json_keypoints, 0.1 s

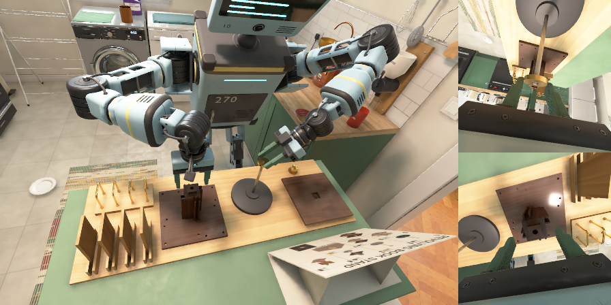R 472 -245 204, 0 0 -100, 0 -100 0, 75. L 438 6 230, 2 -72 -70, 100 3 0, 41. Base. Camera 880 -309 749, -66 27 -70, 25 96 13
{"right": {"points": [471.5, -244.7, 323.6, 471.4, -197.2, 203.6, 471.7, -291.9, 203.6]}, "left": {"points": [435.8, 91.7, 313.4, 468.2, 6.5, 229.6, 407.3, 4.9, 229.9]}, "base": [0.0, 0.0, 0.000]}

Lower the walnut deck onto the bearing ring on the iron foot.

{"right": {"points": [471.3, -244.5, 323.8, 471.2, -197.1, 203.8, 471.5, -291.8, 203.8]}, "left": {"points": [435.8, 91.7, 309.4, 462.5, 6.4, 225.6, 413.0, 5.1, 225.8]}}
